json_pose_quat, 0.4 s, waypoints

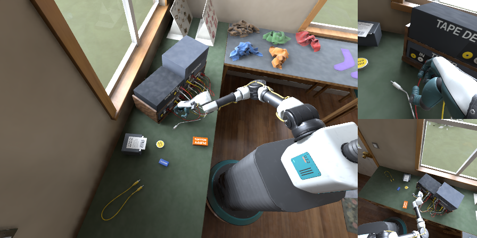R 450 -504 83, 28 29 -91, 76 -65 2, 12, tips 18 28 107, 18 66 108, 6 43 74, -10 40 66, -22 39 59. Base. Camera 601 32 1054, -13 -46 -88, -98 20 3
{"arm": {"position": [0.450, -0.504, 0.083], "rotation": [0.077, -0.889, -0.409, -0.192], "gripper": 0.012, "thumb": [0.018, 0.028, 0.107], "index": [0.018, 0.066, 0.108], "middle": [0.006, 0.043, 0.074], "ring": [-0.010, 0.040, 0.066], "little": [-0.022, 0.039, 0.059]}, "base": [0.000, 0.000, 0.000]}

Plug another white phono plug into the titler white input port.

{"arm": {"position": [0.453, -0.509, 0.056], "rotation": [0.104, -0.884, -0.392, -0.235], "index": [0.017, 0.066, 0.108], "middle": [0.006, 0.044, 0.074], "little": [-0.021, 0.040, 0.058]}}
